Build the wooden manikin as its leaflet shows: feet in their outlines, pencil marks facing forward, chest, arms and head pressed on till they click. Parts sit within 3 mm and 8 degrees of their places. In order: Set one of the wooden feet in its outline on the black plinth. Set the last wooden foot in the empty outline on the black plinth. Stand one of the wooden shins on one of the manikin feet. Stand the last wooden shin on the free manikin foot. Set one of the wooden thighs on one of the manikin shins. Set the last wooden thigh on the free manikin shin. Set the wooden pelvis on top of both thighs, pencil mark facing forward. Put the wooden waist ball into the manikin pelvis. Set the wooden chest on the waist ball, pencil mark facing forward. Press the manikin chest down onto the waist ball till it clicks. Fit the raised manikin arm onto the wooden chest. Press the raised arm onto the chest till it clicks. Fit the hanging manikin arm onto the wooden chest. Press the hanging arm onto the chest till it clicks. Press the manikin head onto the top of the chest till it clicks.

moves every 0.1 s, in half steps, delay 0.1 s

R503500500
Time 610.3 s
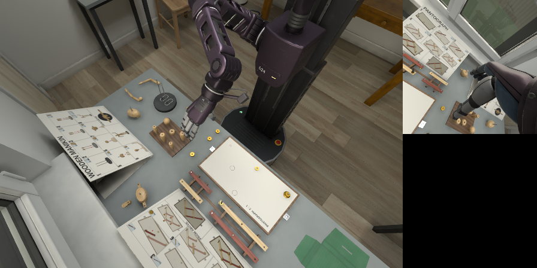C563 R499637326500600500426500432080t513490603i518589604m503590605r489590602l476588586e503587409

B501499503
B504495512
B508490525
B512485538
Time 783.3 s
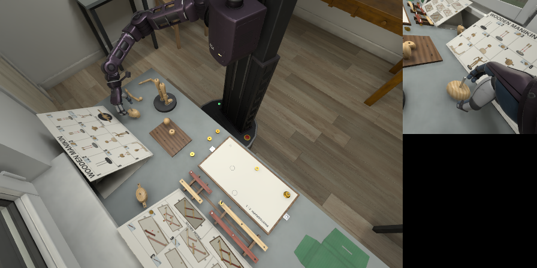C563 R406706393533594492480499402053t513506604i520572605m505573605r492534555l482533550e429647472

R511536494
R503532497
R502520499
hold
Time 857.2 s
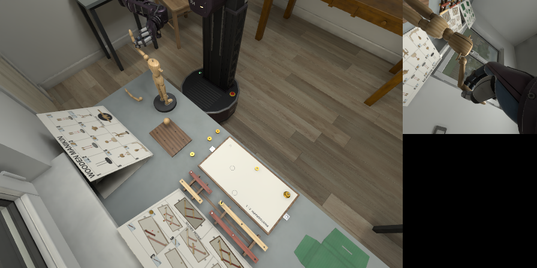C563 R429640431418506443555482418008t513528605i520549606m505548605r491536547l482535543e402638518

hold
hold
Rt500505498i500498499m500498499
Rt501500500i500499500m500499500
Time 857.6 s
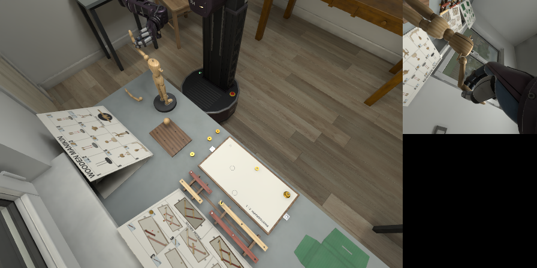C563 R429641431418506443555482418008t513528605i520549606m505548605r491536547l482535543e402638518

Rt500498500i500502500m500502500
R503498497t500496500i500504500m500504500
Rt500492500i500511500m500510500r500500501l500500501
Rt500493500i500509500r500497503l500500503
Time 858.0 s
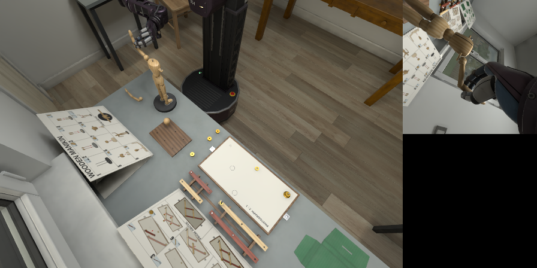C563 R429640430418506444555482418014t513524605i520552606m505551605r491536547l482535543e402638518

Rt500496500i499505500r500498505l500499503
Rr500499503l501498504
Rr500500502l500499503
Rr500501503l500500501
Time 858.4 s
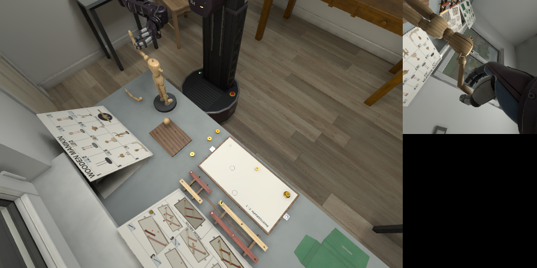C563 R429640430418506443555482418027t513519605i520559606m505559605r491534551l482534546e402638518

Rl500500501
R503500500r500500503l500500501
R512500508
R528498518l501500501
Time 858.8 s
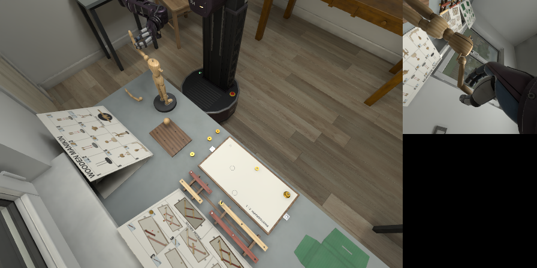C563 R429640430418506443555482418027t513519605i520559606m505559605r492534554l481533548e402638518

R541496526503498497500e508518491
R543494527508496494500e508524494
R535492521514492489500l500500501e504514499
R522488508519486482500e497488505
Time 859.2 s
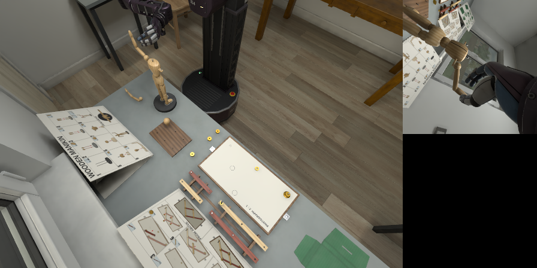C563 R435640435419509443556483419027t513519605i520559606m505559605r492534555l482533549e403641517

R513488497525482477500l500499501e488464510
R507488489528482474500
R503486487527482473500
R500488487527484473500
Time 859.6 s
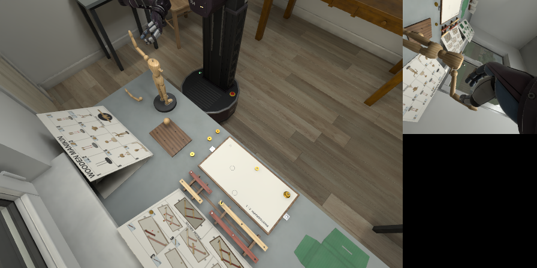C563 R438639435428530438562487422027t513519605i520559606m505559605r492534555l482533550e402636518

R500490487527482473500
R499490486527482473500
R500492484527486473500
R501494486526490471500
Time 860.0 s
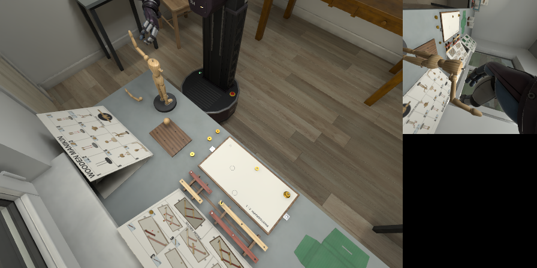C563 R438637432443553438568489428027t513519605i520559606m505559605r492534555l482532550e400628521

R503494485523496471500
R502494483519508469500
R502498483519516469500
R502498483520520468500
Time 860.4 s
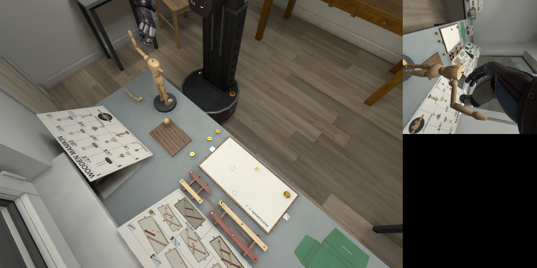C563 R438637429458575448566486426027t513519605i520559606m505559605r492534555l482532550e401623518

R502496483519520469500
R502496483516522472500
R500496484513526474500e510488481
R503498487512532477500e514474479
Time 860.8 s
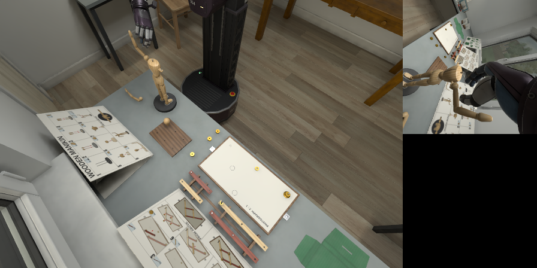C563 R438637427468587462553483417027t513519605i520559606m505559605r492534555l482532550e403622514

R503498487510534481500e512474483
R503498487510534481500e513478481
R503498487509534480500e513472484
R501498489510536481500e516458485
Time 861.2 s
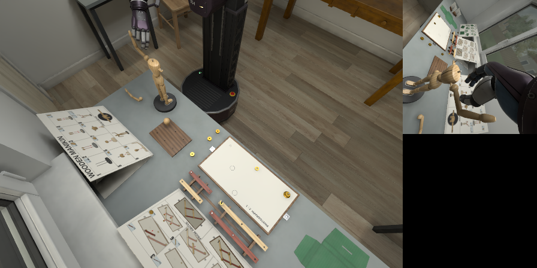C563 R438637424475594477528484405027t513519605i520559606m505559605r492534555l482532550e406616509

R501496489509536482500e517446489
R504498489509534482500e518454488
R503500487509534480500e520458486
R501500486509536480500e522466482
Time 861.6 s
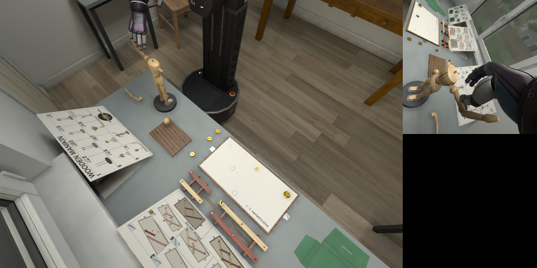C563 R439637422484598488502489401027t513519605i520559606m505559605r492534555l482532550e410607506

R501502486510536481500e525466483
R501506489510534481500e523472484
R499514493509530485500e518478488
R500520497506520488500e509490492
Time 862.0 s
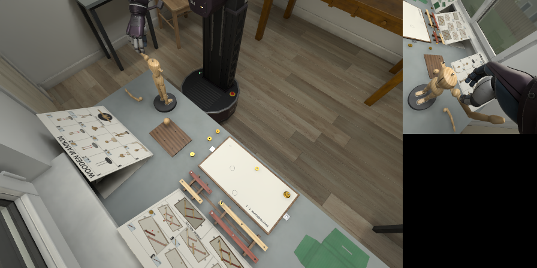C563 R439638420496600498477497403027t513519605i520559606m505559605r492534555l482532550e414601503

R502520499503512495500e506494495
R503512500
R503502500500502500500
hold
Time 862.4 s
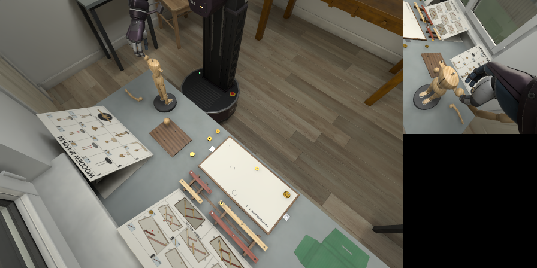C563 R439641420500600500470500405027t513519605i520559606m505559605r492534555l482532550e415601503

hold
hold
Rt499505500i500494500m500495500
hold
Rt500505500i500494500m500495500
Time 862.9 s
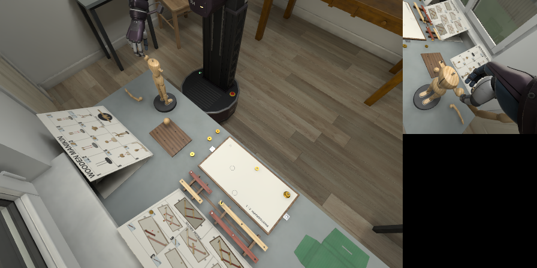C563 R439641420500600500470500405022t513521605i520556606m505557605r492534555l482532550e415601503

Rt500505500i500493500m500495500
Rt500505500i500494500m500495500
Rt500505500m500495500
Rt500505500m500496500
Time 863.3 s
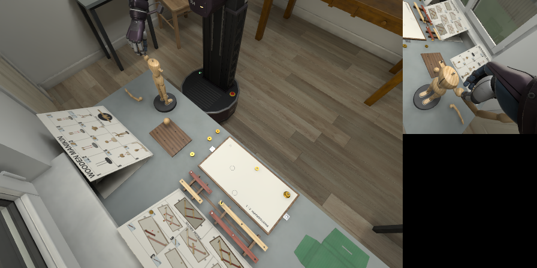C563 R439641420500600500470500405009t513527605i520549606m505550605r492534555l482532550e415601503

Rt501510497i499494498m500496498l500500499
Rt500502500i500499500m500499500l501500500
R503498500
hold
R504504502
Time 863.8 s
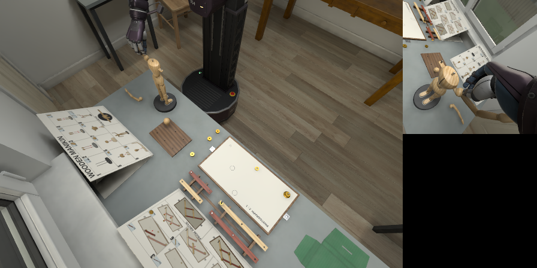C563 R438641420500600500470500405002t513532604i519546606m505548605r492534555l483532550e415601503

R504512502
R503516503
R503516503
R506516501
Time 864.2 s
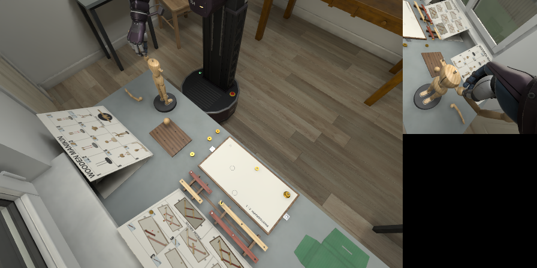C563 R439644420500600500470500405003t513531605i519547606m505548605r492534555l483532550e414602503

R506516498
R507516496
R509518495
R509522495
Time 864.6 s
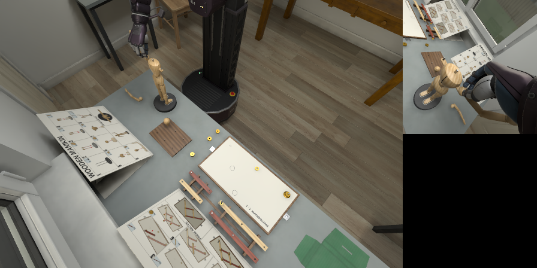C563 R439646420500600499470499405003t512530605i520547606m505545603r492534555l483532550e414603502

R508524494m501503503
Rt501502499
R506520495t501503499m501504504
R504514499t501504499m501505504
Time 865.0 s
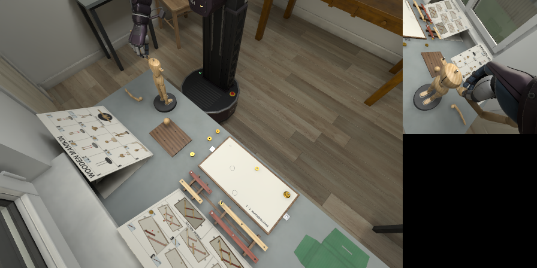C563 R439646420500600499469499405004t512529605i520547606m505544603r492534555l483532550e415604502

R503504500t501505499m501506504
R500496503m501507505
R498490504t500505499m501507504
R498490504
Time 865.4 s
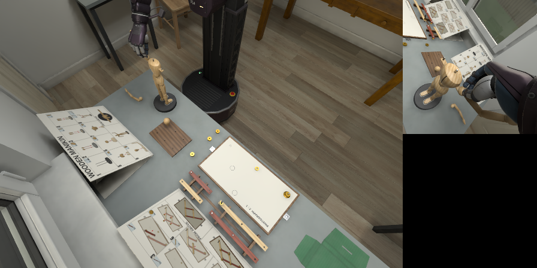C563 R439645420500600500470500405002t513533604i520547606m506550607r492534555l483532550e414603503

Rt500499500m500499499
Rt500498501m499497498
Rm499496498
hold
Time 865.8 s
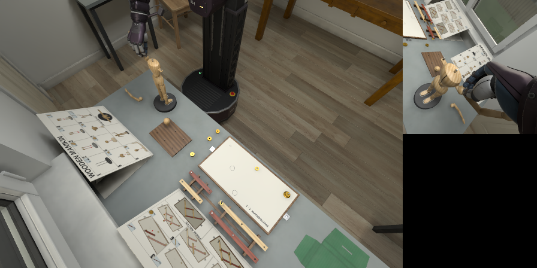C563 R439644420500600500470500405002t513532604i520547606m506549606r492534555l483532550e414603503

R504486502t500489500i500511499m500509499
R504464505i500511500
R506444523e503450523
R512436552500502500500e497430547
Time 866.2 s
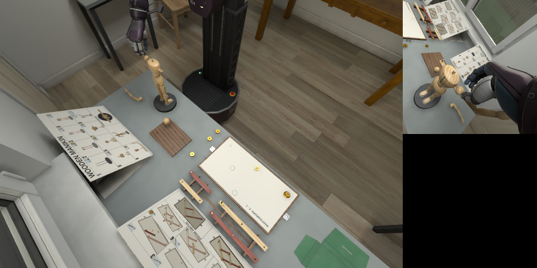C563 R439640421500600500470500405019t513523605i520556605m505556605r492534555l483532550e414601503

R516432580500504500500e494418569
R516432593500506500500e494426578
R514432597e500426585
R516434598502504499500e506426590
